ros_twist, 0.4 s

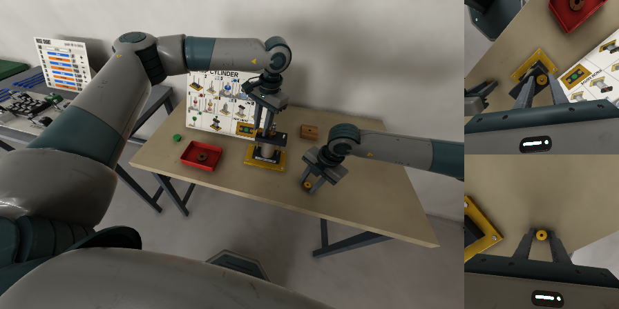R 500 -189 16, 0 0 -100, -64 -77 0, 40. L 603 36 166, 0 1 -100, 57 82 1, 36. Base. Head 16 51. Camera 130 19 585, 60 17 -78, 27 -96 0

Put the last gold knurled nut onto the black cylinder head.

right_twist: {linear: {x: 0.000, y: 0.000, z: 0.000}, angular: {x: 0.00, y: 0.00, z: 0.00}}
right_gripper: {position: 0.040}
left_twist: {linear: {x: 0.000, y: 0.000, z: 0.001}, angular: {x: 0.00, y: 0.01, z: 1.95}}
left_gripper: {position: 0.036}
cmd_vel: {linear: {x: 0.000, y: 0.000}, angular: {z: 0.000}}
head: {pan: 0.00, tilt: 0.00}
